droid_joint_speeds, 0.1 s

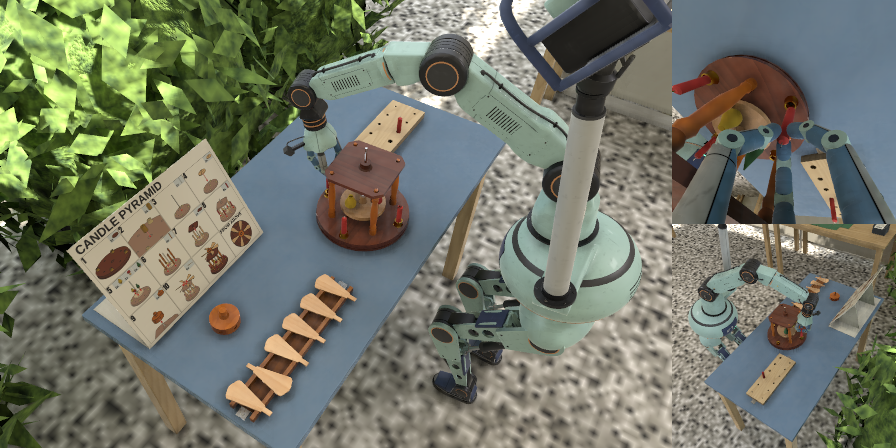R joints -14 42 67 -1 74 71, 526 141 117, -23 -2 -97, 53 -84 -11, 9, tips 0 -12 146, 11 6 146, -11 6 146. Torso joints 195. Base. Camera -79 1065 1186, 34 -55 -76, -84 -54 1

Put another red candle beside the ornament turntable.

[0.00, 0.02, 0.03, 0.03, -0.05, -0.01, 1.00, 0.000, 0.000, 0.000, 0.000, 0.000, 0.000, 0.000, 0.000, 0.000, 0.000, 0.000, 0.000, 0.00]
